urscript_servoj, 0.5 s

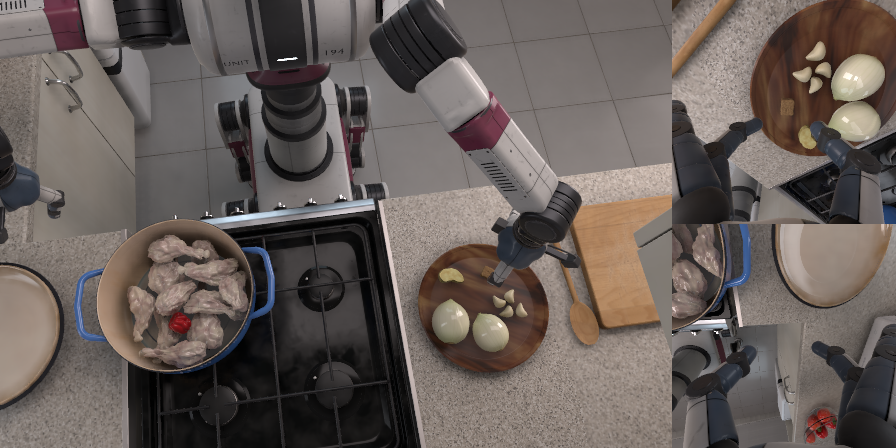R joints 153 79 55 117 -81 -112 119, 391 -459 228, 2 -20 -98, 9 -98 20, 64, tips 0 -42 145, 23 103 129, 0 40 147, -23 103 129. L joints 135 -15 -36 98 50 -53 90, 539 349 87, 3 -3 -100, 77 -63 4, 55, tips 0 41 145, 23 -103 129, 0 -33 146, -23 -101 131. Torso joints 220. Camera 792 -1 1100, -34 5 -94, 14 99 0
servoj([2.6661, 1.3824, 0.9661, 2.0477, -1.4169, -1.9525, 2.0770]) # right
rq_move(125) # right
set_thumb([0.000, -0.042, 0.145]) # right
set_index([0.023, 0.103, 0.129]) # right
set_middle([0.000, 0.040, 0.147]) # right
set_ring([-0.023, 0.103, 0.129]) # right
servoj([2.3493, -0.2624, -0.6347, 1.7139, 0.8685, -0.9323, 1.5735]) # left
rq_move(143) # left
set_thumb([0.000, 0.041, 0.145]) # left
set_index([0.023, -0.103, 0.129]) # left
set_middle([0.000, -0.033, 0.146]) # left
set_ring([-0.023, -0.101, 0.131]) # left
set_torso([0.220])

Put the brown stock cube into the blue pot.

servoj([2.6658, 1.3825, 0.9652, 2.0489, -1.4178, -1.9557, 2.0770]) # right
rq_move(124) # right
set_index([0.023, 0.102, 0.130]) # right
set_ring([-0.023, 0.102, 0.129]) # right
servoj([2.3475, -0.2561, -0.5945, 1.6816, 0.7885, -0.9232, 1.6692]) # left
rq_move(142) # left
set_thumb([0.000, 0.038, 0.145]) # left
set_middle([0.000, -0.036, 0.146]) # left
set_ring([-0.023, -0.103, 0.129]) # left
